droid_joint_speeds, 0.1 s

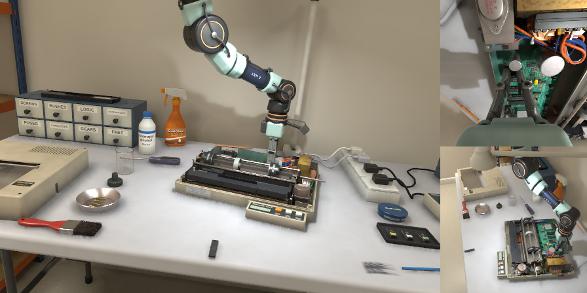R joints -33 14 53 0 -68 44, 330 210 43, 0 0 -100, -20 -98 0, 12. Torso joints 456. Base. Camera 250 -850 423, -9 94 -32, 99 11 8

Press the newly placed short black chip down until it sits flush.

[0.00, 0.05, -0.14, 0.00, 0.09, 0.00, 0.87, 0.000, 0.000, 0.000, 0.00]
